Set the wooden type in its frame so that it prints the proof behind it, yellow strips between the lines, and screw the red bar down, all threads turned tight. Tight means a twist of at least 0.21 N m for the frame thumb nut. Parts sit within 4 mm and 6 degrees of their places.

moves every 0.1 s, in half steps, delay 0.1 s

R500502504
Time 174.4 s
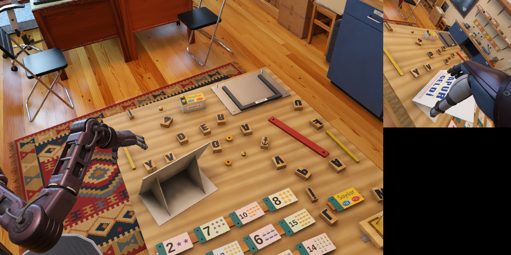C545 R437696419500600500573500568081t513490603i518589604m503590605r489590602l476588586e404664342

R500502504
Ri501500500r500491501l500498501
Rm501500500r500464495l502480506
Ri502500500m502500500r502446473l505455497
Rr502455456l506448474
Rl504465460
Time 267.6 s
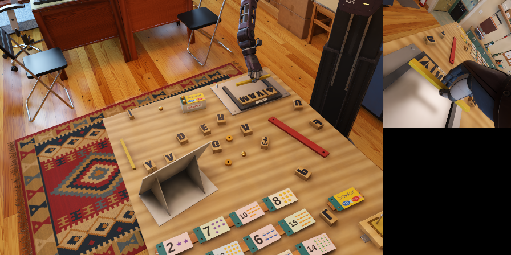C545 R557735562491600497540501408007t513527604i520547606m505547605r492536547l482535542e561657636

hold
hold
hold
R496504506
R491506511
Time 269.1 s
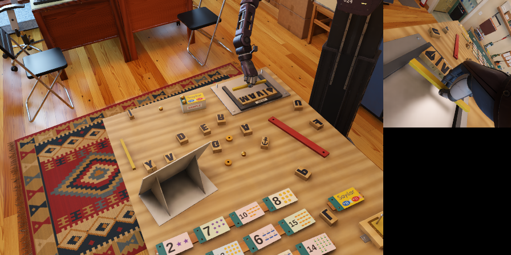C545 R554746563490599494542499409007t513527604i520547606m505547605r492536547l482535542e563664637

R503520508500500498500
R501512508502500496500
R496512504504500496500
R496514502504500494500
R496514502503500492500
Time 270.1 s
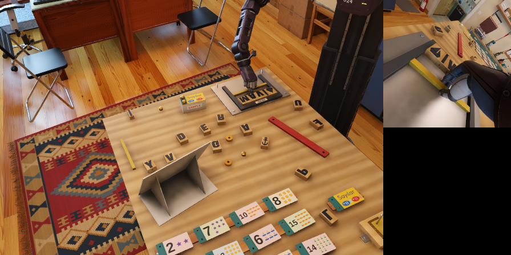C545 R555752564498600496541497409007t513527604i520547606m505547605r492536547l482535542e565670634

R498506502500500500500
hold
R496504504
Rt502513496m499494498
Rt501506499i499497499m500498499
R496502502t500499500i500501500m500501500
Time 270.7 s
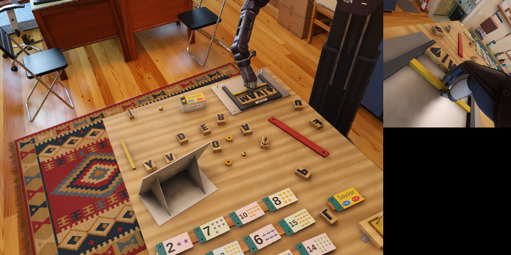C545 R555752564498600496542498409007t513527604i520547606m505547605r492536547l482535542e565670634

Rt500497500i500503500m500503500
R496500504t500496500i500505500m500505500
R496494504t500493500i500511500m500510500r500500502l500499503
R494486504t500496500i500508500m500508500r500499503
R494476502t500499500r500499506l501498505
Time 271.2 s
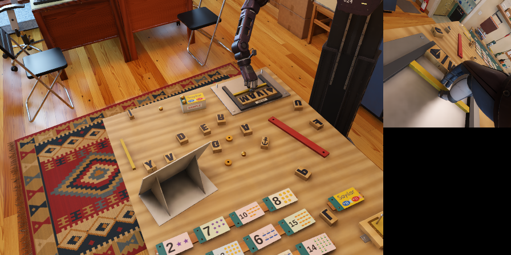C545 R555750564498600496542498409017t512522605i520552606m505552605r492536547l482535543e565669634

R494472502r500499505l501499503
R494482502
R496496502l500500501
Rr500500502l500500501
hold
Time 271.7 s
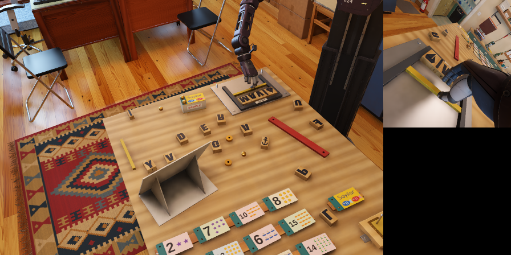C545 R555744564498600496542498409024t512521605i520557606m505557605r492534553l482533548e563665637

R494506504l500500501
Rl500500501
R492498501t500492500i500509500m500509500l500500502
R485478491500502500500t500480500i500520500m500520500
R472462474500506502500t500476500i500524500m500524500
R456454451498510506500i500517499
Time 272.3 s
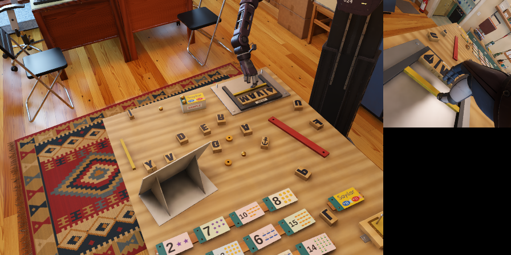C545 R554742563498600496541498409038t512514605i520565606m505565606r492534555l482533550e562663637

R443456434499514508500
R435462426499516508500e482494445
R434466424499516508500e483496437
R432468423499518508500e487500431
R432470423499518510500e489500425
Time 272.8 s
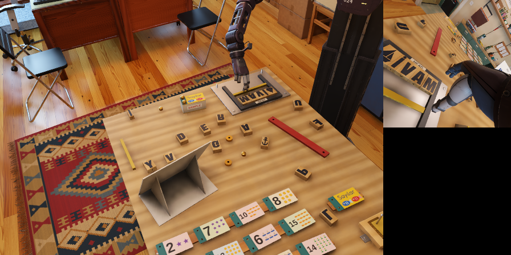C545 R541731547491600496531499405074t512496605i520582605m505583606r492534555l482533550e559662625

R432470423499516510500
R434470422499516510500
R434470422499518510500
R439472430499516510500
R450480445501512508500
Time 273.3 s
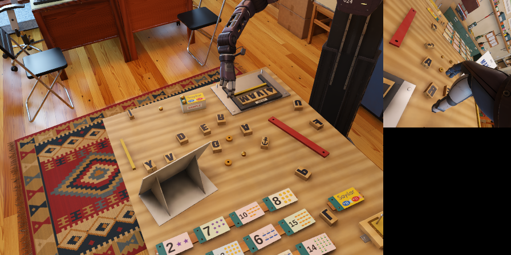C545 R523720523482598497513500401074t512496605i520582605m505583606r492534555l482533550e557662603

R465490464500508506500
R481496483
hold
hold
hold
